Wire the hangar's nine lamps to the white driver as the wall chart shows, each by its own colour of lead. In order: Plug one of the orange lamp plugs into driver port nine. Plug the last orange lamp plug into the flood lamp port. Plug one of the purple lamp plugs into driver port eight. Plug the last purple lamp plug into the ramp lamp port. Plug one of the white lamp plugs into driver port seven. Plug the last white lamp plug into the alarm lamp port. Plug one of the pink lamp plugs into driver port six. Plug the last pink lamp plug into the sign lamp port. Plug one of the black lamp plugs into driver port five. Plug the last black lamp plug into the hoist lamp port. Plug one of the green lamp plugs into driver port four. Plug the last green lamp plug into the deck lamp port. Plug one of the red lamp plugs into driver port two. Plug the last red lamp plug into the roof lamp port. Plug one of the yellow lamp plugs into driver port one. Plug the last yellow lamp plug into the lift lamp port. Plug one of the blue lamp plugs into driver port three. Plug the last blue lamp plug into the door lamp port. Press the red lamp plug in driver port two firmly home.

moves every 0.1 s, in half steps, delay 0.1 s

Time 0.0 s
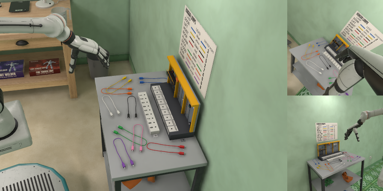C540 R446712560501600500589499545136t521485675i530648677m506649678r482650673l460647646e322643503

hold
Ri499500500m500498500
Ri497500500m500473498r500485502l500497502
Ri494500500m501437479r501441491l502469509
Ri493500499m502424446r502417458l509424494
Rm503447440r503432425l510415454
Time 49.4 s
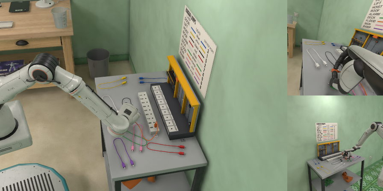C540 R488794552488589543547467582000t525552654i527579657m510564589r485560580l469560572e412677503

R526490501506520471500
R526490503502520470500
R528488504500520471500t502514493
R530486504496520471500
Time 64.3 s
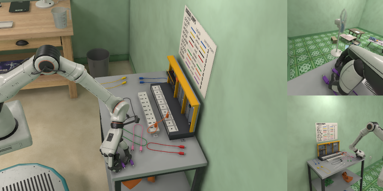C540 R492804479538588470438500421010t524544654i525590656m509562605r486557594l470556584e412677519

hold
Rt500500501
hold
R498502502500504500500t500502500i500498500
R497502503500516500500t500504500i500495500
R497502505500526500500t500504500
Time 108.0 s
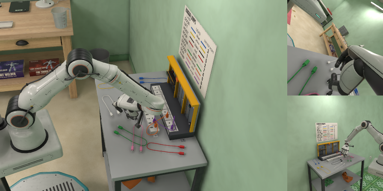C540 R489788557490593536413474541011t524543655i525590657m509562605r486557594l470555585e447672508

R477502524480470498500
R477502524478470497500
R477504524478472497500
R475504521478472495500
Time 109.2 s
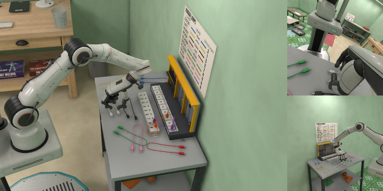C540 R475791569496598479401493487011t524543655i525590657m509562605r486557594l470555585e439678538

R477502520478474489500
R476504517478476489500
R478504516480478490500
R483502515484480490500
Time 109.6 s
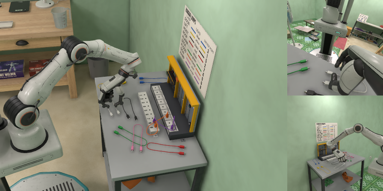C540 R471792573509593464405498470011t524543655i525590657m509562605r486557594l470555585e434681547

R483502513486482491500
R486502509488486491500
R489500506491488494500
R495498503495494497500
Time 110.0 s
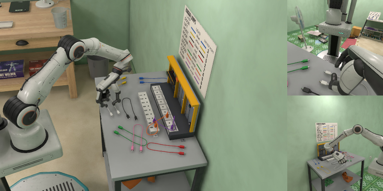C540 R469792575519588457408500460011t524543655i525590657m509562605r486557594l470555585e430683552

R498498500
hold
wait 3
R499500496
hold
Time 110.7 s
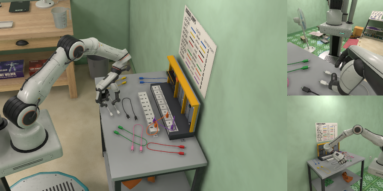C540 R469792575520587456409500459011t524543655i525590657m509562605r486557594l470555585e429684553

hold
hold
R502510480
R506522462
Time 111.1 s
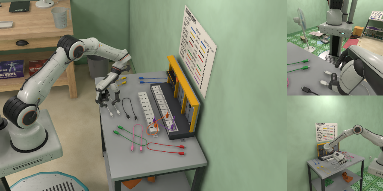C540 R469793575520587456409500459011t524543655i525590657m509562605r486557594l470555585e429684553

R509528459
R506526471
R502526480
R501522488
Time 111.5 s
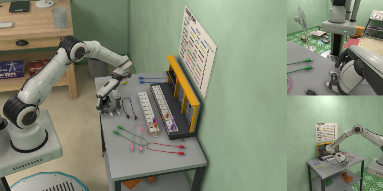C540 R470799567520587455409500459011t524543655i525590657m509562605r486557594l470555585e431684552

R493512492
R483502492
R479498492
R482498490
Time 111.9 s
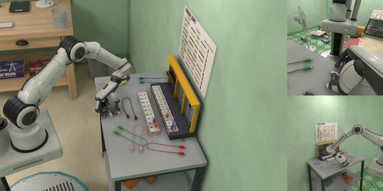C540 R468802566520587455409500459011t524543655i525590657m509562605r486557594l470555585e431683551

R482498490
R481498492
R489502496
R494508501
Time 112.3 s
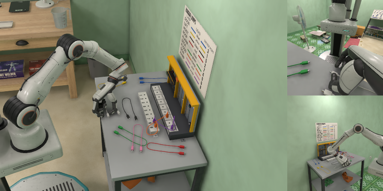C540 R465802564520587456409500459011t524543655i525590657m509562605r486557594l470555585e429681551

R498510502
R498506500
R498502498
Ri500499500
hold
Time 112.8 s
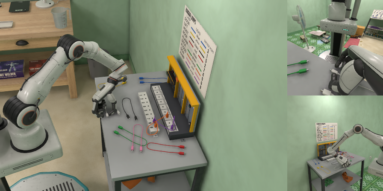C540 R464804565520587456409500459011t525543655i525590657m509562605r486557594l470555585e430682552

hold
R502502502500516500500t500503500i500497500
R503502503500530500500t500505500i501495500
R504500501500524500500
Ri500495500
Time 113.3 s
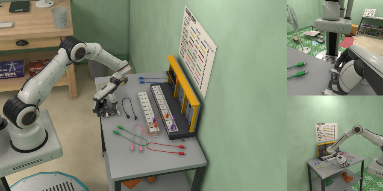C540 R465804566514587453404500471005t525547654i525586657m509562605r486557594l470555585e432684551

R498500498502504500500t499502500i500495500
Rt499502500i500495500
R499500496500500500500t499503500i500495500
Rt500504500i501495500
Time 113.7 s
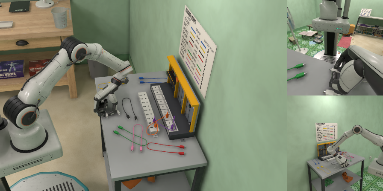C540 R465804566513588453404500474001t525549655i526581657m509562605r486557594l470555585e433684550

Rt500504498i501496497m500500499r500500498l500501498
Rt501509495i502491494m500499495r500500496l501500496
Rt501514493i502487492r500500496l501500496
Rt501509496i502492495m500500495r500500496l501501496
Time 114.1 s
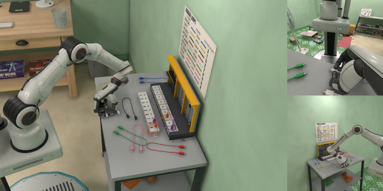C540 R464804566513587453404500473000t525551654i526579656m509562602r486557591l470555582e433684550

R500496498t500504499i501496498m500500495r500500496l501501496
R500476498506502499500r500500496
R503456497510508500500m500500496r500501496l500501497
R507460495516514503500t501505498i501494497m500500496r499501496l500501497
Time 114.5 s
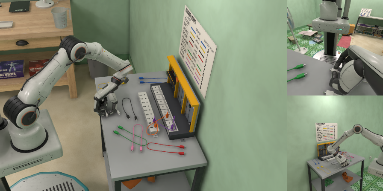C540 R465801566513589455403501475000t525551654i526579656m509562596r486557586l471556578e432683549

R511480496521520508500m500500496r499501496l500501497
R513490495522522511500t501507497i501493496m500501496r499501496l500501497
R515492495524524513500t501508496i501492495
R513494495524526513500t501506497i501493496m500502498r500502498l500501498
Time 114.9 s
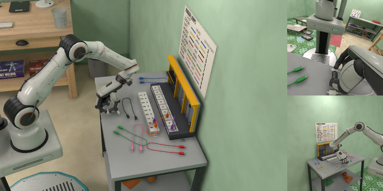C540 R467797566501595468401498489000t525551654i526579656m509562591r486558581l469558574e434677542

R513496495524526511500t501508497i501492496m500502498l500501499
R514494493525526509500t501507497i501493497r500502499l500501499
R514494493525524509500t501508497i501492496m500500499
R513494495525524509500t501509496i502490495
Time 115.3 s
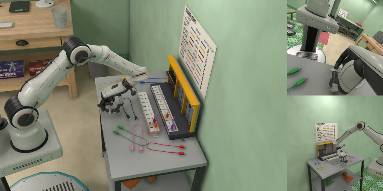C540 R469796566489599487401490508000t525551654i526579656m509564589r486560580l469559572e439675533

R513496495525526509500t501508496i502491495
R514494493525526507500t502509496
R514494493525526507500t501508497i501492496
R513494495525526507500t501507497i501493496
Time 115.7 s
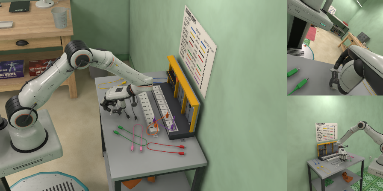C540 R472795566483598509405481524000t525551654i526579656m509564589r486561580l469560572e443673525

R513496495523528507500t501505498i501495498r499501499
R513496495523528505500t501504498
R511494494523528505500t501505498
R514494493522528505500t501504498
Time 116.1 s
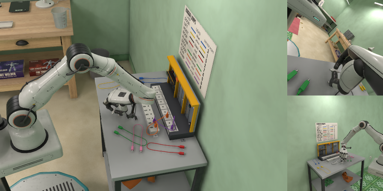C540 R475794567482594530413471539000t525551654i526579656m509564589r485561579l468560572e445672516

R513496495522528505500t501506498i501494497
R513496495522530503500t501508497i501492496
R511496494520530502500t501509496i502491495
R513494495518530502500t501507497i502493496
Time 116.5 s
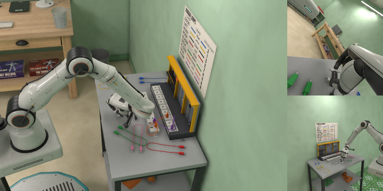C540 R479793567488587548424461552000t525551654i526579656m509564589r485561579l468560572e447672509

R513494495518530502500t501506497
R513494495518532500500t501507497i501493496
R511496494518534500500t501509496i501491495
R511496494516532499500t501510496i501490495
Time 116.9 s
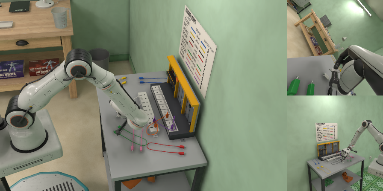C540 R483791567501580561438453563000t525551654i527579656m509564589r485561579l468560572e447670503

R513494495515532499500t502512495i502489494
R515494495513534497500i502488493
R515494495511534496500i502488494
R515494495509534496500t502513494i502487493
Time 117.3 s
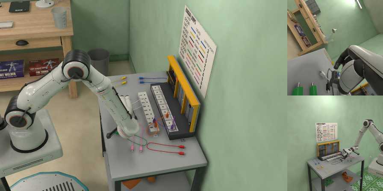C540 R488790566520572566457446572000t525551654i526579656m509564589r485561579l468560572e445668498

R515492497508536493500t502514494i503486493
R515492497504536491500
R517492495502534490500
R519492496500534490500
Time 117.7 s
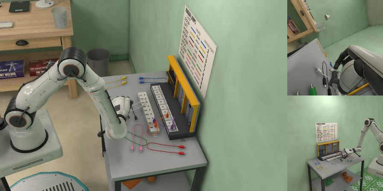C540 R493788565541568561474445579000t525551654i527579656m509564589r485561579l468560572e442664497

R519492498499534487500
R519492498495534485500
R521492496491532484500
R523490497487530483500
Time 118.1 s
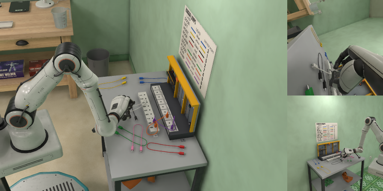C540 R499787564559565547488449585000t525551654i528579657m509564589r485561579l468560572e438661500

R523490499487530483500
R525490499485528483500
R525490499481528482500
R527488498481528482500
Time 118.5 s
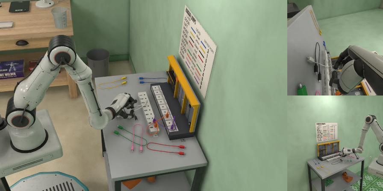C540 R506785562576561523504460592000t525551654i528579657m509564589r485561579l468560572e430657507

R527488498481526482500
R529490498479526483500
R531490500479528485500
R531488500480528488500
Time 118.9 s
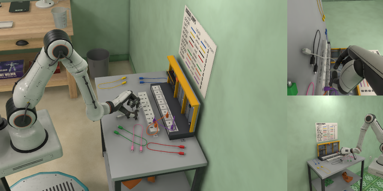C540 R513783560584554501517472594000t525551654i528579657m509564589r485561579l468560572e427655513

R531486500480530490500
R533486501481530492500
R533488501483532494500
R535486499486534497500
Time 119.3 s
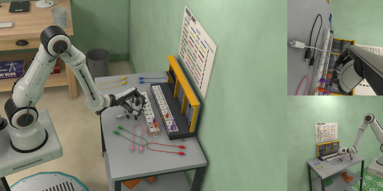C540 R520780558585547474537483591000t525551654i528579657m509564589r485561579l468560572e423655520

R535486501490534500500
R535486501491534502500
R531488500495532505500
R527488500499528506500
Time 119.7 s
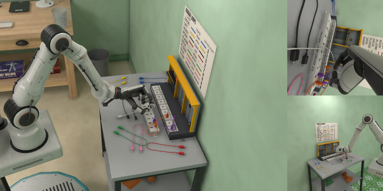C540 R527778556572545448562492578000t525551654i528579657m509564589r485561579l468560572e422658528

R524490501501524506500
R518498500503518507500
R514504501503512507500
R508504500502506502500t503514494
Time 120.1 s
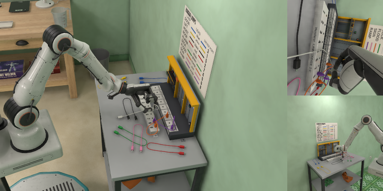C540 R531779555561550438573495568000t525551654i528579657m509564589r485561579l468560572e423660530

hold
Rt503510496i500490495
Rt502506498i499494497
Ri500494497
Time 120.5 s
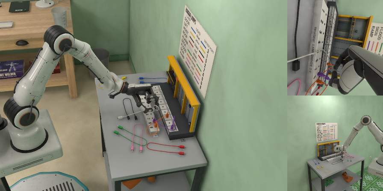C540 R532779555560550438574495567000t526551654i526579657m509564589r485561579l468560572e424660531

hold
hold
hold
R500514500496500501500
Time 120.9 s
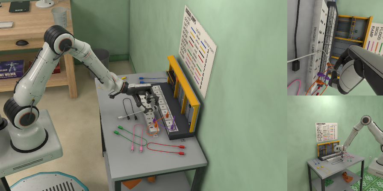C540 R532779555561550438574495567000t526551654i526579657m509564589r485561579l468560572e424660531

R500530500491500502500t502509496i502492496
R500538500491500502500t502510495i502491495
R498532500493500503500t501509496i501492496
R498524500496500501500
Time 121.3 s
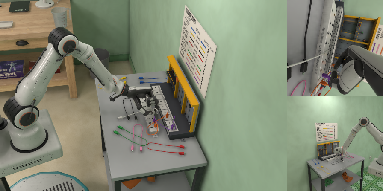C540 R532786556559547435574500567000t526551654i526579656m509564589r485561579l468560572e427665535

R498518498
R498514498
R498510498
R498508498502500498500
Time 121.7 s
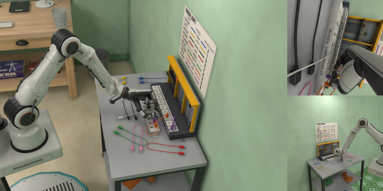C540 R532790556559547434574501567000t526551654i526579657m509564589r485561579l468560572e429668536

R499508496505500497500
R499508496505500495500
R497508495505500495500t502511495i502490494
R497506495503500497500t503513494i503488493
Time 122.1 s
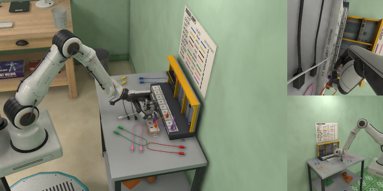C540 R532791556561547436574497567000t525551654i526579657m509564589r485561579l468560572e430668537

R499506496t503515493i503486492
Rt503517492i503484491
Rt504519491i503482489
Rt504520491i503481489
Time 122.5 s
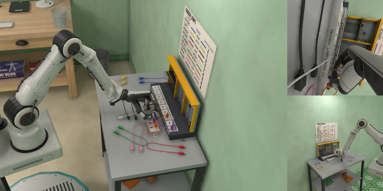C540 R532791556561547436574495567000t525551654i527579656m509564589r485561579l468560572e430669537

R497504495495500505500
R497506495492500509500
R497510493
R497512493502500498500
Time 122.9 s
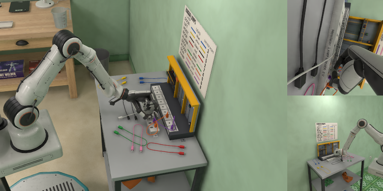C540 R532791556560546435574500568000t525551654i526579657m509564589r485561579l468560572e430669537

R495514493505500495500
R496516491505500495500
R496518491505500495500
R498516491505502495500
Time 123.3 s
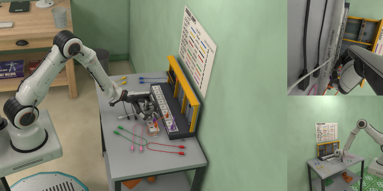C540 R531793556562547437573495568000t525552654i526579657m509564589r485561579l468560572e430670538

R497512493503502497500
R498512491500500500500
R499508494492500509500
R501504494486502516500
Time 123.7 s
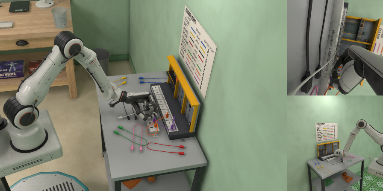C540 R531793556562547437574494568000t524552654i526579657m509564589r485561579l468560572e431670538

R501500496487500514500
R500498498492500510500
R500496498
R501498496498500502500
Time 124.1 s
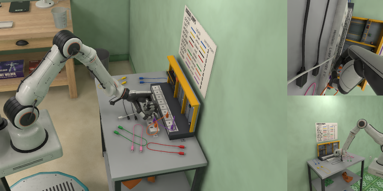C540 R531793556558547433574505567000t526551655i526579657m509564589r485561579l468560572e430669537

R499498496t503518491i504483490
Rt503515493i503486492
Rt502512494i502488493
Rt501504498i501496498
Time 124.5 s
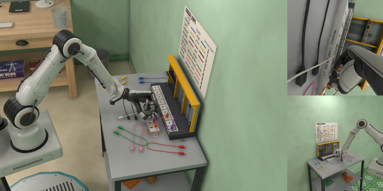C540 R531792556558546433574505567000t527551654i526580657m509564589r485561579l468560572e430669537

Rt500499500i500501500
hold
Rt500498500i500501500
Rt500497500i500502500
Rt499494500i499507499m500499503r500499502l500499502
Rt499494500i499510499m500499508
Rt499497500i499507500m500499508r500497508l501497507
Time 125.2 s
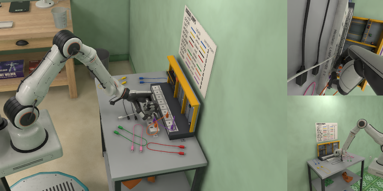C540 R531793555558546433574506567007t526546655i525585656m509563590r485560580l468559573e430669537

Rt499499500i500502500m499500509r500498505l502496506
Rm499500508r501496506l502498507
Ri500499500m500499507r501497505l501500505
R498496502m500500503
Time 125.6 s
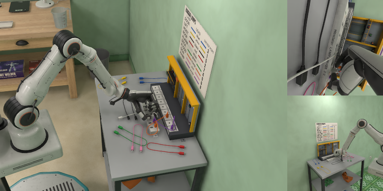C540 R531793555558546433574506567011t525543654i525590656m509562601r486557587l469555580e430669537

R484484517502496500500m500500502r500500503l500500503
R468472534502490498500r500501502
R453468549500486498500
R446472554500484498500m500500501r500501502
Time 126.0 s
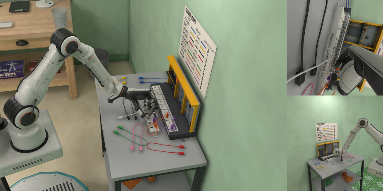C540 R527789561561547436570504571011t525544655i525590656m509562605r486556592l469556585e424665538

R452480541507480495500
R463490521514478491500
R475498501519476490500
R481500492524476493500
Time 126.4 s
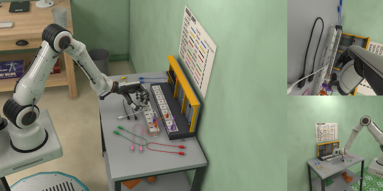C540 R518785570573547450558496581011t525544655i525590656m509562605r486557594l469556585e420661536

R486502487527476498500
R486502487528478502500
R486502487529480506500
R488502489531482509500
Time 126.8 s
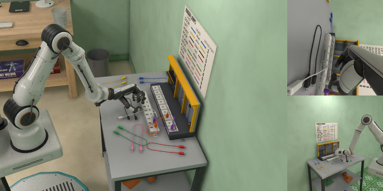C540 R515786570580553473543478587011t525544655i525590656m509562605r486557594l469556585e422659529

R490504490531482509500
R490502490530484511500
R490502488530486514500
R492500490529486516500
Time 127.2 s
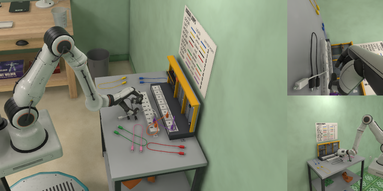C540 R512787569578562497534461586011t525544655i525590656m509562605r486557594l469556585e427658522

R490502490529484516500
R490502490529484518500
R492502490528486520500
R491502492526486520500
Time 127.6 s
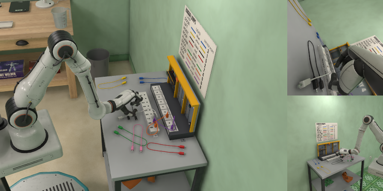C540 R510788569568570520531448580011t525544655i525590656m509562605r486557594l469556585e432659514

R491502492526484520500
R493502492524484520500
R493502492522482521500
R491502492522480523500
